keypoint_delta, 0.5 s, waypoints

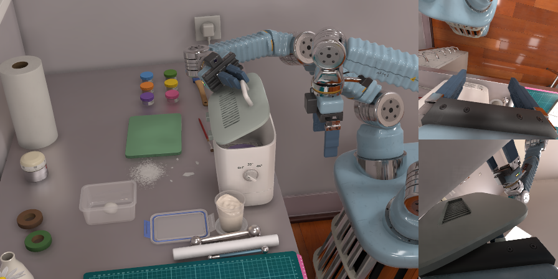R 29 708 1304, 45 -20 -87, 77 -41 50, 13. L 213 810 1198, 0 100 0, 9 0 -100, 94. Camera 1719, -3 55 83, 100 6 0

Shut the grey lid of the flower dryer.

R516512501511522502509540498 L500500500500500500500500500
